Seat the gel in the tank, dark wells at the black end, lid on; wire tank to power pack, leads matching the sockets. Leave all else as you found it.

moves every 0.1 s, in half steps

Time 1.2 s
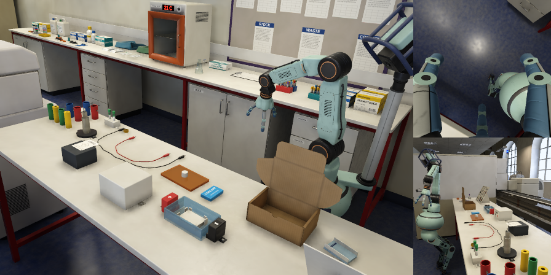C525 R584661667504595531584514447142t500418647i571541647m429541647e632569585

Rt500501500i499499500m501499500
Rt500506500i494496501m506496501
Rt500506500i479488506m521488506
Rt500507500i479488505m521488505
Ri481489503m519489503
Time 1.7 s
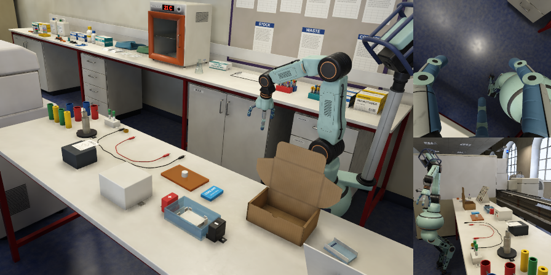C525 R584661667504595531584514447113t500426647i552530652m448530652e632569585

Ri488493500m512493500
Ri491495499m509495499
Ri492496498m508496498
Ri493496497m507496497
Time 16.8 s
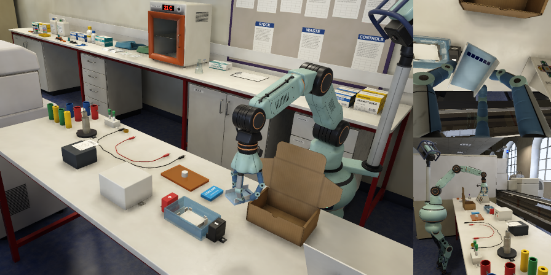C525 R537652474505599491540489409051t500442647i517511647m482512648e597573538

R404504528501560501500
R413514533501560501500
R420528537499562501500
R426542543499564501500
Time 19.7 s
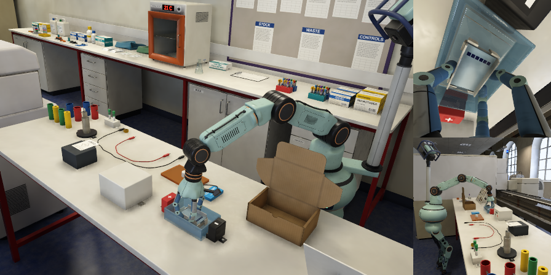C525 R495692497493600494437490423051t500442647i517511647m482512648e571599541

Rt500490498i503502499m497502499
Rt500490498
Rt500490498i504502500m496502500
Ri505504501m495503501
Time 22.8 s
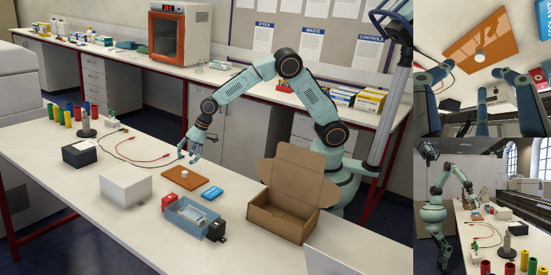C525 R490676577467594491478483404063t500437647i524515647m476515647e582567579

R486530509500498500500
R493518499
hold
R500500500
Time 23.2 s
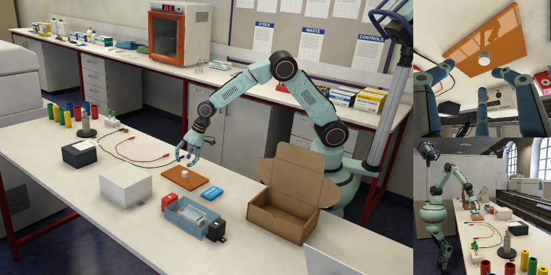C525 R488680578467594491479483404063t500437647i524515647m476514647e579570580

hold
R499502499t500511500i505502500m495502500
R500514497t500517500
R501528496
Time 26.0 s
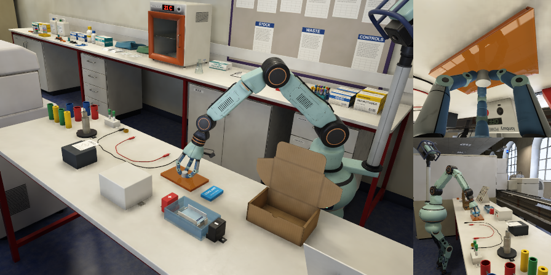C525 R488695577467594491479483404022t500482645i518511646m484509647e573577579

Rt500518490i473484483m528485481
Ri474485484m527486482
R500498500
R500484500i474484484
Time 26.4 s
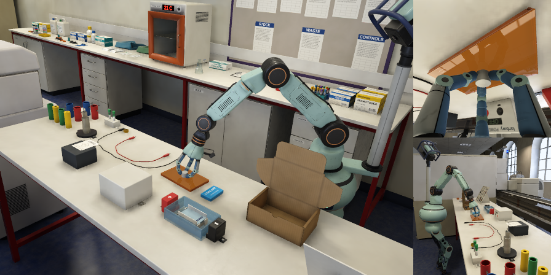C525 R488695577468594490479483404022t500482645i518511645m484508646e573577579

R500466500t500515493i477486487m525488485
R501446496t500512495i481488490m520491489
R504434484
R505436455t500514493i477488487m521490487
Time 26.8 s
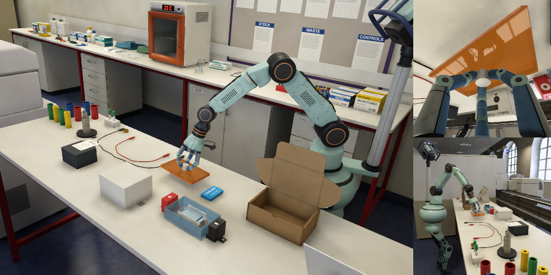C525 R489682574467594490479483404022t500481646i519510646m485508646e578572579

R510444426t500517491i474487485m524489485
R512450409500498500500t500519490i472486483m526487483
R513454405
R515460403500498500500
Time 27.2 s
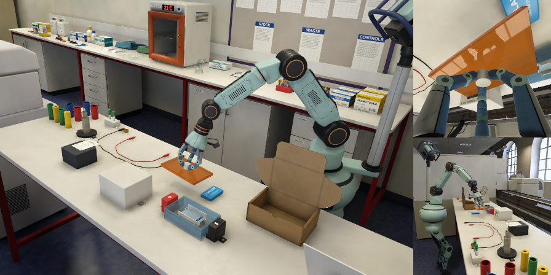C525 R491672555467594491479483404021t500482645i519510646m485508646e584567571

R515466403
R515476401
R513486399500498500500
R513496399
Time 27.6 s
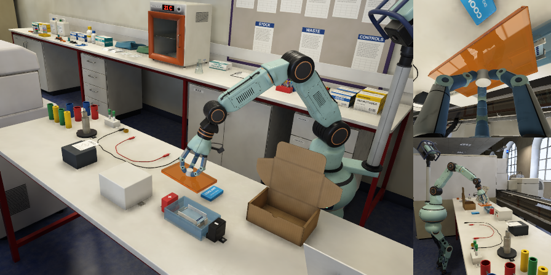C525 R494667533467594491480484403021t500482645i519510646m485508646e588566562

R515504398500498500500
R516510396
R515514398500498500500
R512524415
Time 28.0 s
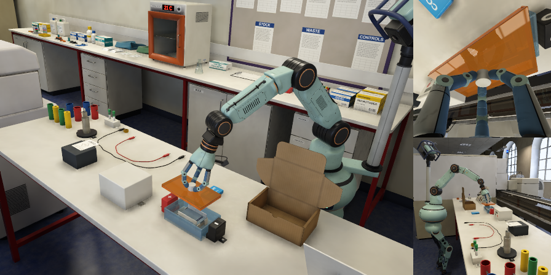C525 R498670510467594491481485403021t500482645i519510646m485508646e588571552

R508530433499498499500m526488484
R506530456
R504526473
R502516486
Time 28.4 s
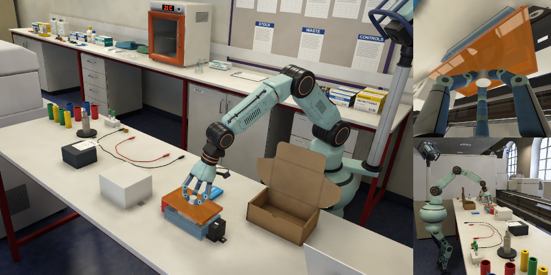C525 R499676501468594491482484403021t500482645i519510646m485509646e586576546

hold
hold
hold
hold
R499508501498500496500t501518490i471486482
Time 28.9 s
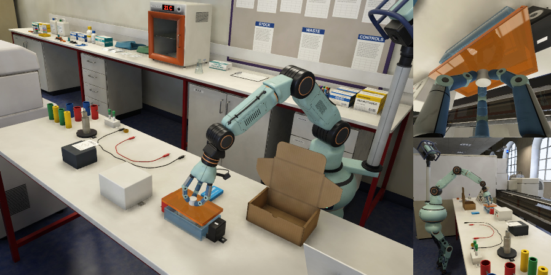C525 R499677501468594490482484403021t500482645i519510646m485509646e585577546

R499518501500502492500
R499520501500502492500
R499520501498502493500
R500518503
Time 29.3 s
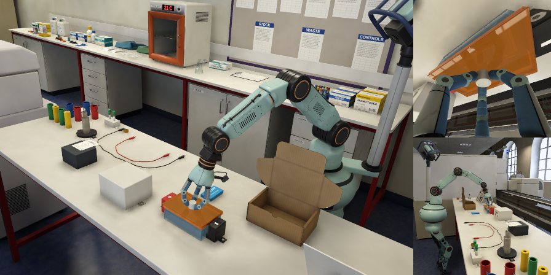C525 R499681501474596490479484403021t500482645i518511646m485509646e582580545

R501516501500500497500
R500516500
R500516500
hold
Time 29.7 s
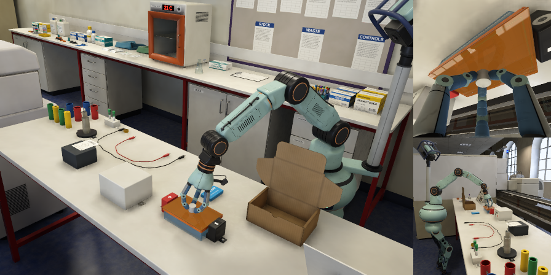C525 R499685502474596490480485403021t500482645i518511646m485509646e581582545

hold
R500502500
Rt501517491m526489484
Rt501513493i478488487m520491489
Rt500505498i492496497m507497497
Rt500499500i501500500m499500500
Rt500497500i502502500m498501500
Rt500495500i504502500m496502500
Rt500491501i506503500m492505500
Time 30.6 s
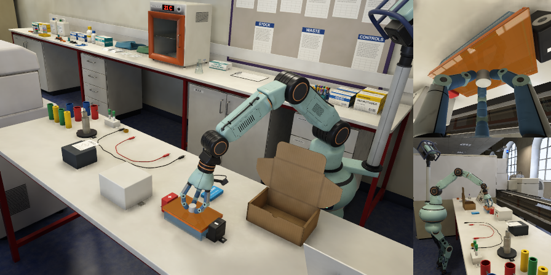C525 R499685502474596490480485403026t500480645i520512646m483510646e581582545

Rt500490501i507503500
Rt500490502i507503501
R500500500t500491502m498501500
R500486500t500494502
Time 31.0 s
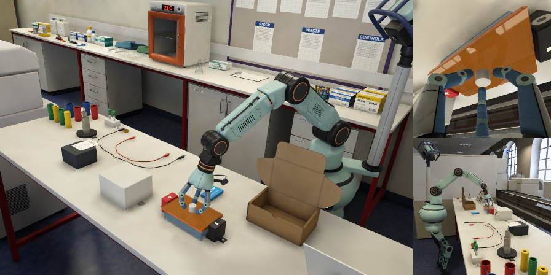C525 R499684501474596490480485403042t500472646i527515646m475514647e581582545

R500466500t500504499i492495497m509495497
R500446503499504501500t500516495i481489492m518489492
R500442506497508500500t500523490i473485486m526485485
R500462514496518499500t500496502i505503503m492505503
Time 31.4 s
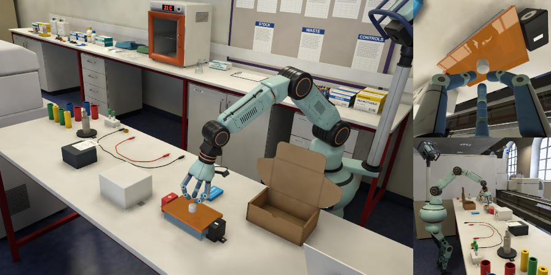C525 R499676502474596490478484404019t500480643i516509642m487507642e584577547

R499486521493528496500
R498496523490534496500
R499500524491534497500
R501500525491534497500
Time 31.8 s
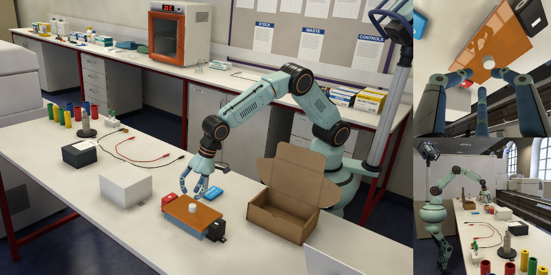C525 R499672507474596490455479413039t500472647i524514647m476514647e585575549

R499500524489536497500
R498500526489536497500
R499500524491534497500
R499500524491534497500
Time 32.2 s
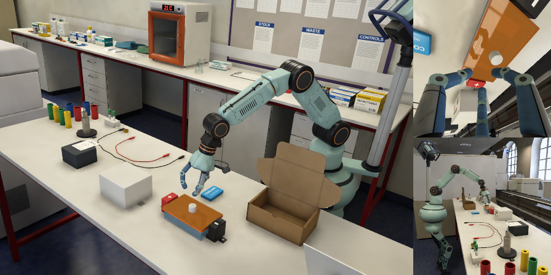C525 R498672512473596490433474431041t500472647i525514647m475514647e586573552

R499500524491534497500
R501500525490534496500
R499500524490534496500
R499500524491532497500
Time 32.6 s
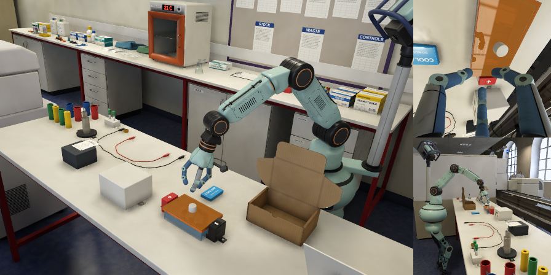C525 R498672517472596490418471450041t500472647i525514647m475514647e586571554

R499500521493528499500
R500500514493520499500
R500500508496512499500
R499500504499506499500
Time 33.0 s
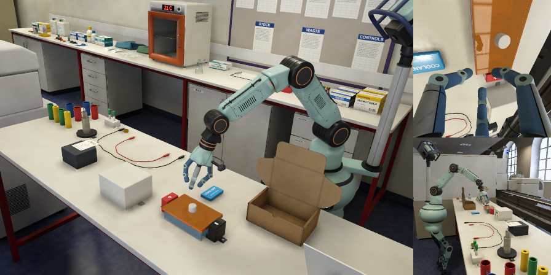C525 R498672521472595490410470469041t500472647i525514647m475514647e586570556

hold
hold
hold
B499499500
B498496500
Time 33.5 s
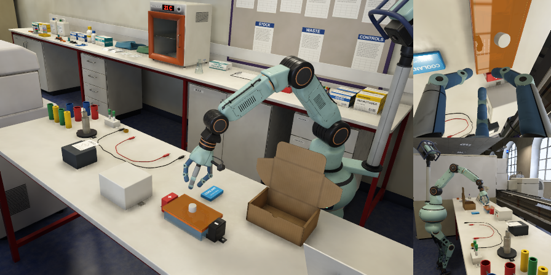C525 R498672522472596490409470470041t500472647i525514647m475514647e586570556

B496493500
B495490500
B493488500
B492485500
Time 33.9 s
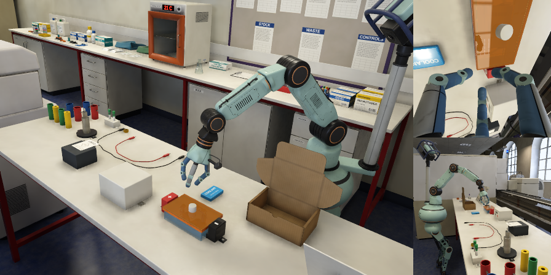C525 R495672525472596490409471470041t500472647i525514647m475514647e583570559

B490483500
B489480500
B487478500
B486476500
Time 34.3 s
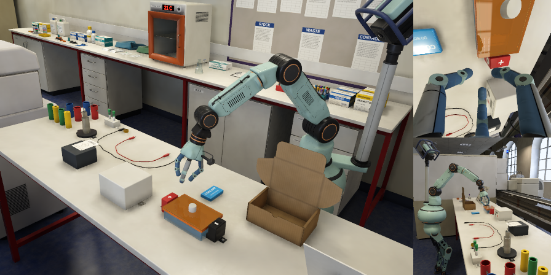C525 R488672532472596490409470470041t500472647i525514647m475514647e576570567

B485474500
B484471500
B483470500
B482468500
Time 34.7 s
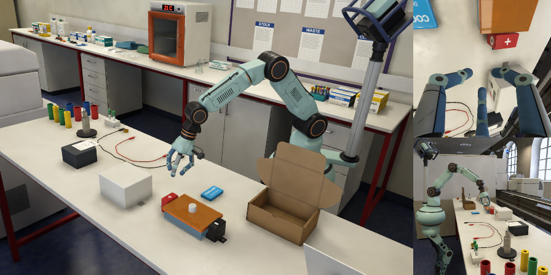C525 R479672543472596490409471470041t500472647i525514647m475514647e567570577

B481467500
B481465500
B480464500
B479463500
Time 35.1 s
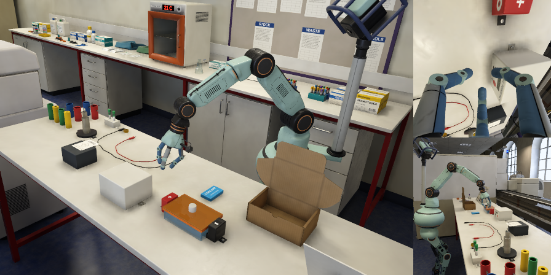C525 R467672556472596490409470470041t500472647i525514647m475514647e555570590

B479462500
B478461500
B478461500
B478461500
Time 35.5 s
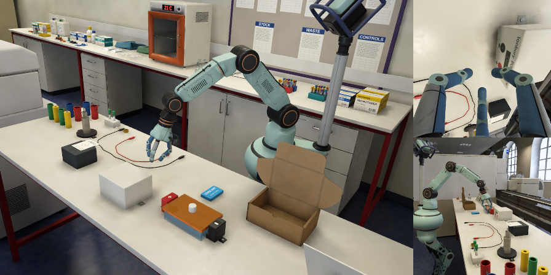C525 R454672571472596490409471470041t500472647i525514647m475514647e542570605

B478461500
B478462501
B478461501
B478461500
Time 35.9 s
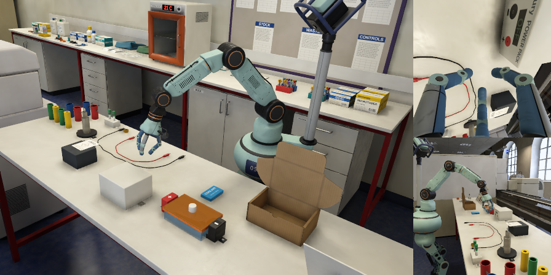C525 R441672585472596490409470469041t500472647i525514647m475514647e529570620

B479462500
B480464500
B480465500
B481466500
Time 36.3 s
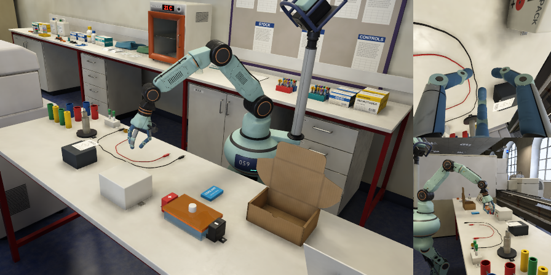C525 R429672597472596490409471469041t500472647i525514647m475514647e516570633

B482467500
B482469500
B483471500
B485473500
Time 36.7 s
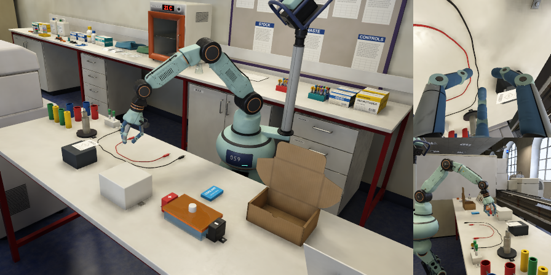C525 R417672611472596490409471469041t500472647i525514647m475514647e506570645

B486475500
B487477500
B488479500
B490482500
